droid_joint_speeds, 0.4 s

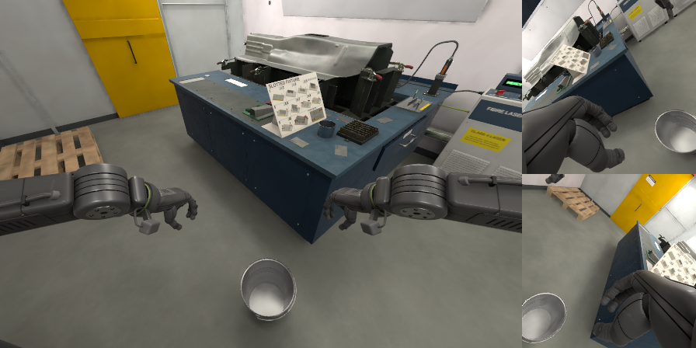R joints 121 68 -124 135 69 -49 45, 430 -184 936, 0 0 -100, 86 50 0, 24, tips 12 21 105, 20 58 106, 5 58 106, -8 34 55, -18 33 50. L joints 116 69 -119 135 69 -51 44, 430 184 937, 0 0 -100, -87 50 0, 23, tips 12 -22 105, 20 -58 105, 5 -57 105, -8 -34 55, -18 -33 50. Torso joints 651. Base. Head 0 40. Camera 138 -2 1331, 76 0 -65, 0 -100 0

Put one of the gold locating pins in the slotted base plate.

[0.00, 0.00, 0.00, 0.00, 0.00, 0.00, -0.01, 0.70, 0.000, 0.000, 0.000, 0.000, 0.000, 0.000, 0.000, 0.000, 0.000, 0.000, 0.000, 0.000, 0.000, 0.000, 0.000, 0.00, -0.01, 0.00, 0.00, 0.00, 0.00, 0.00, 0.70, 0.000, 0.000, 0.000, 0.000, 0.000, 0.000, 0.000, 0.000, 0.000, 0.000, 0.000, 0.000, 0.000, 0.000, 0.000, 0.000, 0.056, 0.122, -0.141, 0.00, 0.00]
